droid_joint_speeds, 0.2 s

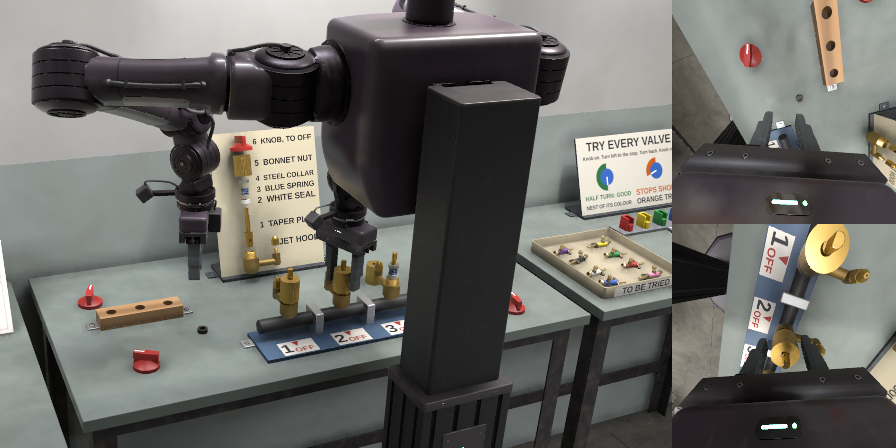R joints 99 -5 -130 116 -49 -9 -89, 262 5 107, 0 0 -100, 92 40 0, 48. L joints 98 75 -125 132 -67 -16 -150, 301 284 156, 0 0 -100, 93 -38 0, 32. Torso joints 847. Base. Camera -1121 741 896, 82 -42 -40, -43 -90 6

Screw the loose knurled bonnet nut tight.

[-0.01, 0.02, 0.00, 0.00, -0.01, 0.00, -2.07, 0.57, 0.01, 0.00, 0.00, 0.00, -0.01, 0.01, 0.00, 0.71, -0.002, 0.000, 0.000, 0.00]
